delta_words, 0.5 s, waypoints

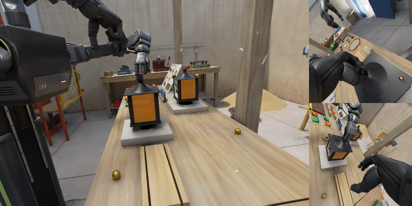R -115 -24 414, 0 100 0, 72 0 69, 48, tips 12 9 105, 20 70 105, 5 70 105, -8 33 56, -18 33 50. L -66 81 675, 1 100 -1, 4 1 100, 14, tips 12 -25 104, 20 -51 105, 5 -52 105, -9 -36 47, -18 -35 43. Base. Camera 339, -2 28 96, 100 8 0

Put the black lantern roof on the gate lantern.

R right 0t500500500i500500500m500500500r500500500l500500500 L right 0 tipaway 0 open 5t500503500i500497500m500497500r500501501l501501501 B500500500
